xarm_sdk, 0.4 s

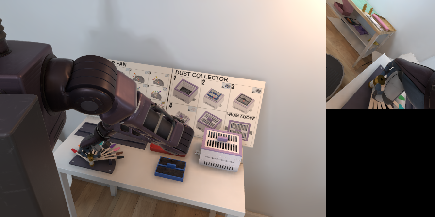R 329 -60 44, -1 0 -100, 14 99 0, 10, tips 14 23 91, 15 54 92, 5 37 55, -8 34 50, -17 32 46. Base. Camera -359 -264 722, 83 -8 -55, -7 -100 5
arm.set_servo_cartesian([329.0, -60.1, 43.8, 179.8, -0.5, 172.0])
arm.set_gripper_position(109)
arm.move_thumb(14.2, 22.6, 90.6)
arm.move_index(14.6, 54.1, 91.8)
arm.move_middle(5.3, 37.0, 55.5)
arm.move_ring(-8.1, 33.6, 50.0)
arm.move_little(-16.9, 32.4, 45.7)
base.move(0.0, 0.0, 0.0)

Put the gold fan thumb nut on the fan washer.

arm.set_servo_cartesian([329.0, -59.9, 38.5, 179.8, -0.1, 172.0])
arm.set_gripper_position(0)
arm.move_thumb(14.2, 26.4, 89.3)
arm.move_index(15.6, 48.3, 89.4)
arm.move_middle(5.3, 37.0, 55.4)
arm.move_ring(-8.3, 33.8, 50.0)
arm.move_little(-16.9, 32.6, 45.6)
base.move(0.1, -0.1, 0.0)
